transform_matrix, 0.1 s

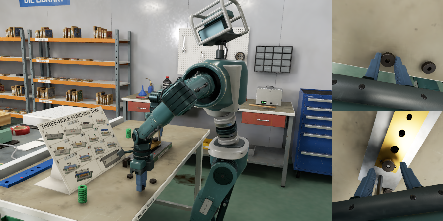R 373 -71 98, -1 1 -100, 81 58 0, 52. L 236 393 29, 0 0 -100, -1 -100 0, 28. Base. Camera -210 1334 561, 34 -92 -21, -94 -35 2
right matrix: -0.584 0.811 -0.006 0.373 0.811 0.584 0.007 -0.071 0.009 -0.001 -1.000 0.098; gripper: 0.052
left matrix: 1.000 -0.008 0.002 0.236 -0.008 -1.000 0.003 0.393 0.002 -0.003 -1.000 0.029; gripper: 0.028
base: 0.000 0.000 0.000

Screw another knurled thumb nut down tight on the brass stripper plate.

right matrix: -0.609 0.793 -0.006 0.381 0.793 0.609 0.007 -0.075 0.009 0.000 -1.000 0.141
left matrix: 0.996 0.093 0.003 0.238 0.093 -0.996 0.001 0.359 0.003 -0.001 -1.000 0.055; gripper: 0.000
